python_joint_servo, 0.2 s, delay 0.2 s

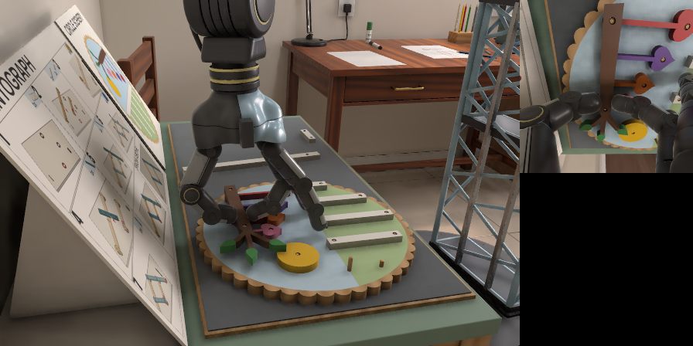R joints -10 82 24 74 -39 32 -127, 725 336 800, -4 7 -100, -100 7 4, 12, tips 0 -19 158, 30 102 174, 0 16 160, -30 98 175. Torso joints 776. Camera 882 869 1123, -29 -86 -42, -95 31 2
arm.servo_j([-0.173, 1.438, 0.425, 1.288, -0.688, 0.560, -2.218])
arm.gripper.move(0.012)
arm.move_thumb(0.000, -0.019, 0.158)
arm.move_index(0.030, 0.102, 0.174)
arm.move_middle(0.000, 0.016, 0.160)
arm.move_ring(-0.030, 0.098, 0.175)
torso.move(0.776)

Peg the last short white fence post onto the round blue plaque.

arm.servo_j([-0.183, 1.351, 0.367, 1.425, -0.719, 0.446, -2.146])
arm.gripper.move(0.011)
arm.move_index(0.030, 0.122, 0.159)
arm.move_middle(0.000, 0.017, 0.160)
arm.move_ring(-0.030, 0.122, 0.159)
